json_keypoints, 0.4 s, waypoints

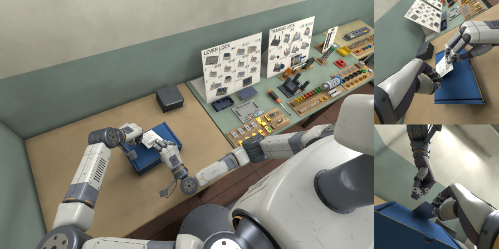R 505 100 127, 92 -1 -39, 39 0 92, 0, tips 15 39 123, 23 51 125, 7 51 125, -10 43 56, -22 42 51. L 558 162 128, 3 -5 -100, -30 95 -6, 0, tips 15 -41 124, 23 -51 125, 7 -50 125, -10 -41 61, -21 -40 55. Base. Camera 170 309 934, 35 -40 -84, -61 -78 12
{"right": {"points": [394.1, 100.4, 174.0, 500.6, 99.7, 117.9, 508.4, 99.6, 136.3], "thumb": [15.2, 39.5, 123.3], "index": [22.7, 50.7, 125.1], "middle": [6.8, 50.9, 124.5], "ring": [-9.7, 42.6, 55.7], "little": [-22.0, 41.7, 50.9]}, "left": {"points": [554.1, 167.9, 247.8, 554.7, 171.4, 127.5, 560.7, 152.4, 128.6], "thumb": [15.2, -41.5, 124.0], "index": [23.4, -50.6, 125.0], "middle": [6.6, -50.1, 125.1], "ring": [-9.8, -40.9, 60.5], "little": [-21.3, -40.2, 54.5]}, "base": [0.0, 0.0, 0.000]}

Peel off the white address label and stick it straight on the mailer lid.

{"right": {"points": [394.1, 100.5, 168.9, 487.7, 100.1, 93.1, 499.0, 100.0, 109.6], "thumb": [14.2, 48.5, 120.3], "index": [21.8, 46.0, 123.2], "middle": [6.1, 46.4, 122.3], "ring": [-9.8, 42.7, 55.5], "little": [-21.5, 41.9, 51.5]}, "left": {"points": [576.2, 97.0, 233.7, 574.9, 117.1, 115.0, 576.9, 97.3, 113.3], "thumb": [15.3, -44.4, 123.0], "index": [22.8, -48.5, 124.2], "middle": [6.4, -48.5, 124.2], "ring": [-9.9, -41.1, 60.6], "little": [-21.4, -40.6, 54.9]}, "base": [0.1, 0.2, 0.000]}
